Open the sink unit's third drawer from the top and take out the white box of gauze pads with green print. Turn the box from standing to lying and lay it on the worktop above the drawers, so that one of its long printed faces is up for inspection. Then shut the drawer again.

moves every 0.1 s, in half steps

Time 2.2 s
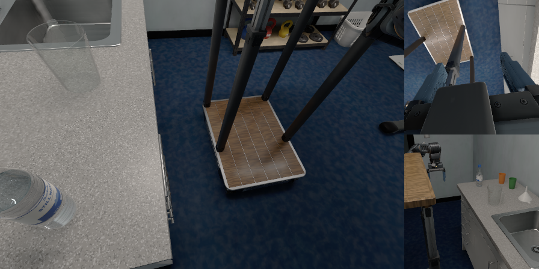C556 R532544383499600501401499486094e572508307

R501498503
R499512497
R498534487501500503500
R494560474
R489582464501502505500
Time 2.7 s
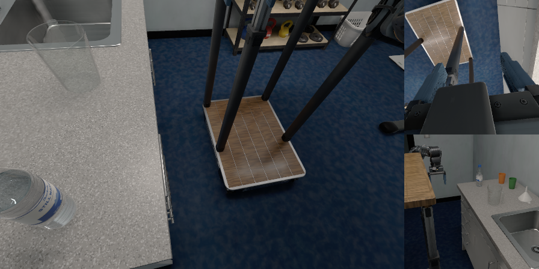C556 R531554379498600501401498486094e573512303

R484594456503502506500
R483596453505502507500
R484596452505502507500
R483594453502504508500e532582461
R481594452502504508500
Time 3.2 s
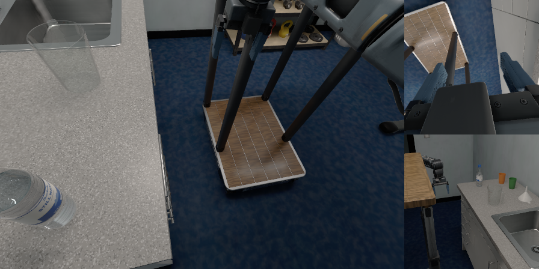C556 R526577368492600505401492488094e580533292

R479594451502502508500
R480596450502502508500
R482594451502502508500
R482594451505502507500
R480594450505502507497
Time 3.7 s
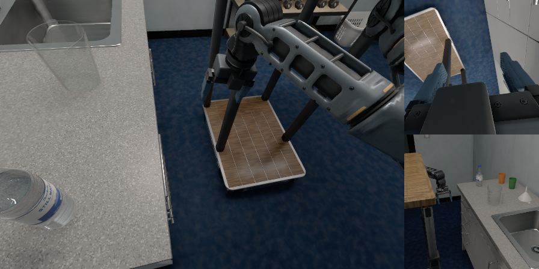C556 R521603354485598509402486490094e591553285

R480596450502502508500
R481594452501502510491e542574494
R481594452503502511500
R481596452504502509492
R481592452503502511500
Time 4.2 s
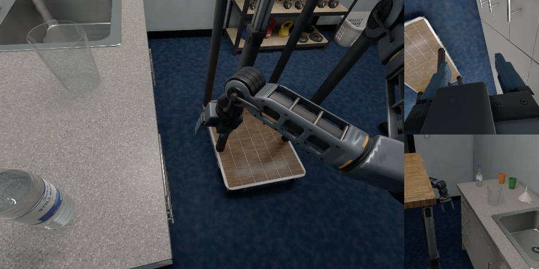C556 R515632340477596513403478491077e602571284

R480594454503502511488
R478596458501500514500
R476598461500498516487
R475600463500496521500
R470598467499494522491
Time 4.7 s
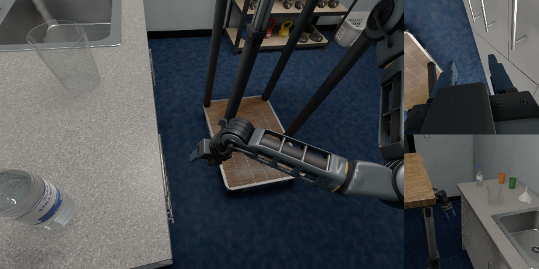C556 R508658329463592514407464490051e611588287

R470598469498492524500e531582534
R469596470498492524500
R470596469498492524500
R470592471498492524500
R473578478498494520500
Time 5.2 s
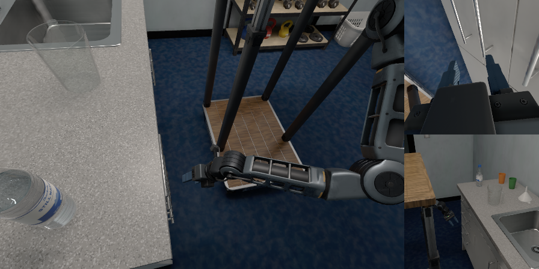C556 R500684321444582510417446484047e616608297

R481558485498496515500
R487534490
R495510497500498504500
R497498501499498502500
hold
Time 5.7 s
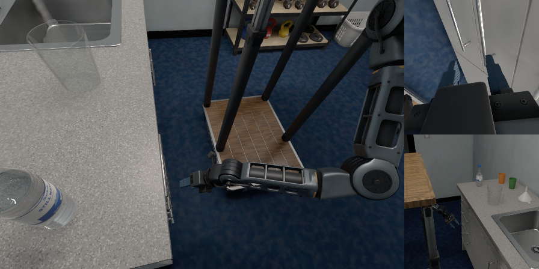C556 R498691319439579508421441483047e616614301

hold
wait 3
R501494503
hold
R500494500
hold
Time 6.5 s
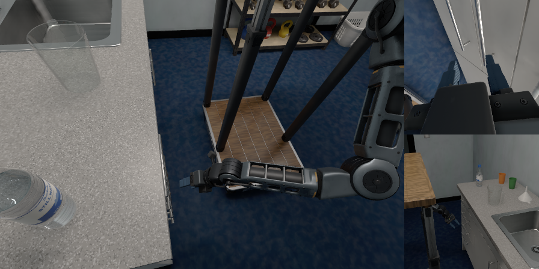C556 R498690319439579508421441483047e616614301

hold
R482508492500500500495
R460520482500500500486
R439534474
R430546474
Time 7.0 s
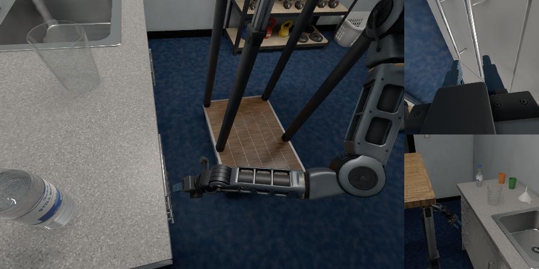C556 R488696315440579508421441483034e607613302

R434552483
R444548493
R461538500
R476528502
R487516502
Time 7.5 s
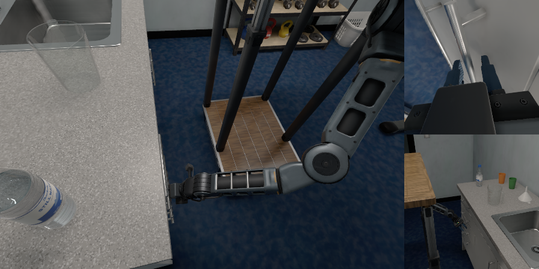C556 R477708313440579509421442483033e589613310

hold
hold
R502496501499500502467
hold
hold
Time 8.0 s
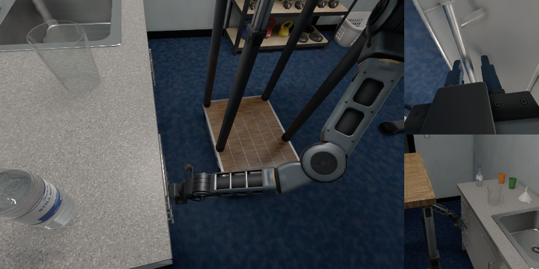C556 R476708313439579508421441483028e588613310

hold
hold
hold
hold
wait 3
R502494501
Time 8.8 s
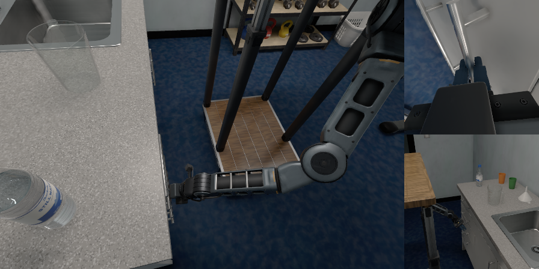C556 R477708313439579508421441482012e588614311

R510494503
R527494506
R544494511498502499500
R563494515
R573496517
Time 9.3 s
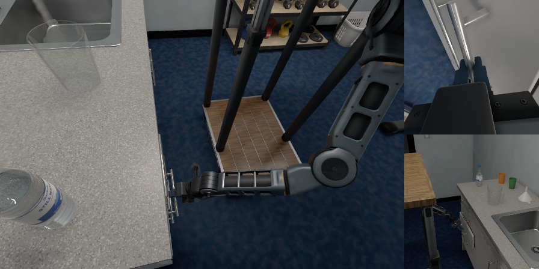C556 R485708315439579507421441482012e598616308

R581496519
R591496522
R597496523
R597496523
R597498523
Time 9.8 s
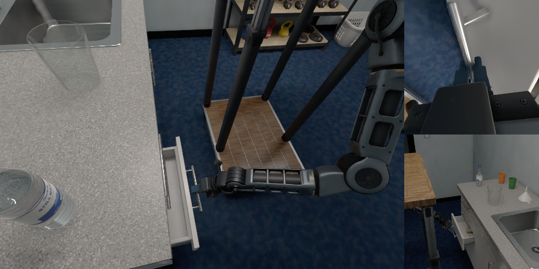C556 R506708319439579507421441482012e625622308

R597498523
R597498523
R602498524503504499500
R595498522
R588498520
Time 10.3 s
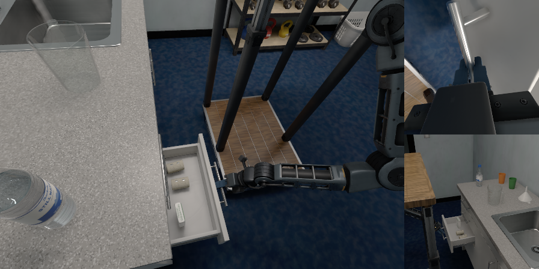C556 R534708325439579507421441482012e650622311

R575498518
R563498515
R546498512500502500500
R536498509
R522498506
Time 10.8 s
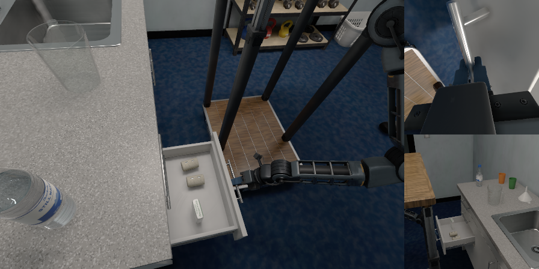C556 R549708328439579507421441482012e663620314

hold
hold
R501498503
hold
R502498501500502500517
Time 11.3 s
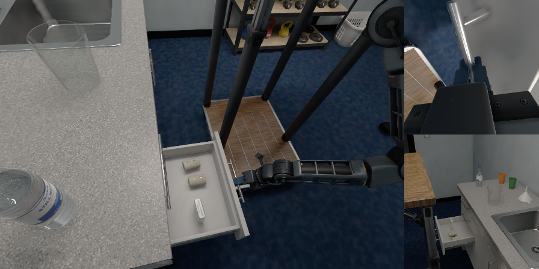C556 R550708328439579507421441482012e664619315

hold
hold
hold
hold
hold
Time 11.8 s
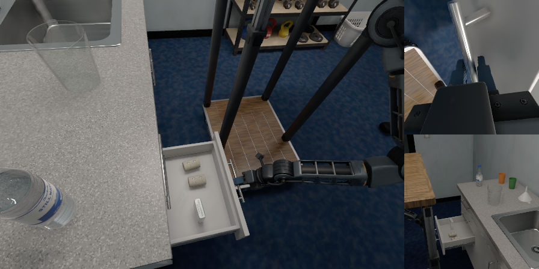C556 R550708328439579508421441482027e664619314

hold
hold
R508486502e513498505
R522466499e539496520
R531450495494506499504e547486515
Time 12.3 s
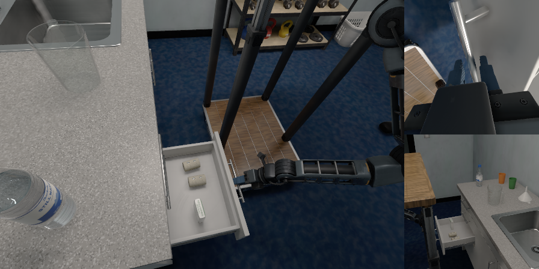C556 R552705328439579508421441483029e667618316

R531442490484516496500e542476503
R521440487476526493517e523468483
R508438482474528492500e502460464
R493440475474528490519e481454445
R480440470474528490500
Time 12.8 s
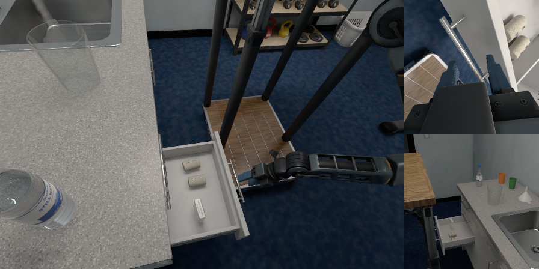C556 R556690324445584504417445511054e671609310

R470444469474528490519
R462446466474528490500
R456450464476530489521
R455454463476530489500
R454460464477530492512
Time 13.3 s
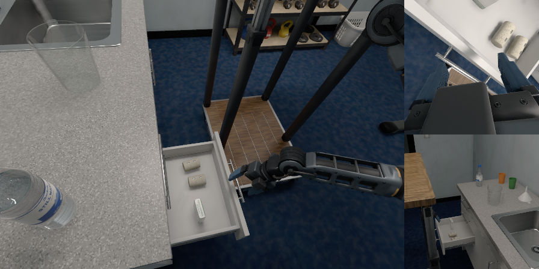C556 R547677315454589498420460544089e654595292

R454468467478532494500
R454476467477534496500
R456486468479534497500
R457494466478534501500
R460502470479532504500
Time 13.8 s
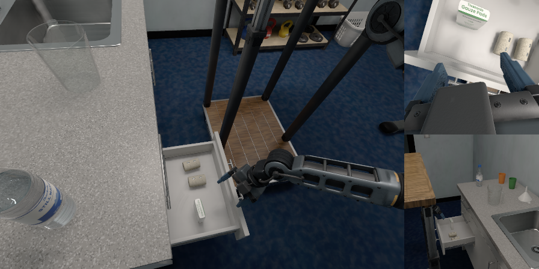C556 R535672306456589493437474573094e637581283

R462510474476532505500
R465514477476532505500
R468514479476530505500
R470512483476530502500e472504500
R475508491477528500500e483520506
